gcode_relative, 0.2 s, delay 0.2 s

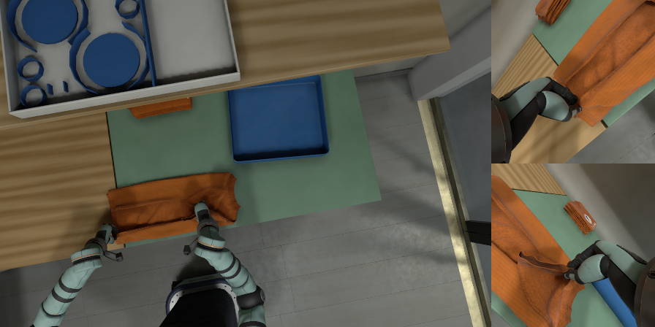R 599 -163 118, 3 1 -100, 99 11 3, 0, tips 13 35 105, 19 42 105, 3 40 106. L 564 165 58, -26 0 -96, -96 0 26, 0, tips 15 -39 102, 19 -46 105, 6 -45 104. Base. Camera 606 -307 1244, 11 -2 -99, -18 -98 0

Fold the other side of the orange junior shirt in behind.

T1 G91 G1 X15.5 Y0.2 Z-12.9 A-0.1 B2.2 C-0.9 S0.2
T2 G91 G1 X5.6 Y0.4 Z-3.3 A0.0 B1.5 C0.0 S0.0
